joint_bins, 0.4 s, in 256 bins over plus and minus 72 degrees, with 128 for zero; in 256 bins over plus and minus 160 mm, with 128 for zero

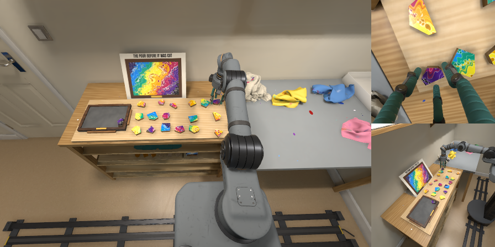R joints 4 1 77 35 -22 78 -54, 739 -61 47, 3 0 -100, -45 89 -2, 57. Torso joints 810. Base. Camera 12 167 814, 58 -2 -82, -3 -100 0

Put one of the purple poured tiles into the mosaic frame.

128 128 129 128 129 126 128 114 128 128 128 128
